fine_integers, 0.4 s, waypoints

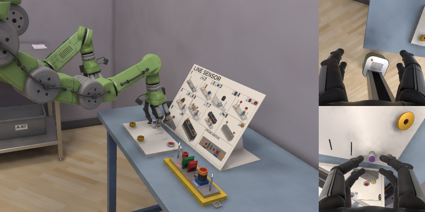R 631 104 48, 19 8 -98, -36 93 0, 36, tips 19 -26 147, 18 26 147, -18 25 146, -18 -26 147. L 406 338 106, 19 -10 -98, 28 -95 15, 126, tips 18 74 147, 18 -74 147, -18 -74 147, -18 74 147. Base. Camera 231 -1022 598, 31 87 -38, 95 -31 6
63113,10444,4842,-5413,28848,592,3606,1870,-2596,14686,1842,2610,14678,-1842,2550,14645,-1842,-2560,14658,40597,33812,10625,29673,4510,2635,12610,1842,7401,14657,1842,-7409,14653,-1842,-7409,14653,-1842,7409,14653,0,0,0

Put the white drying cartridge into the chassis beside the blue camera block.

63136,10435,4831,-5412,28848,587,2357,1870,-1856,14689,1842,2110,14678,-1842,2050,14645,-1842,-2060,14658,40612,33826,10612,29679,4511,2619,12610,1842,7401,14657,1842,-7410,14652,-1842,-7410,14652,-1842,7409,14652,12,9,1
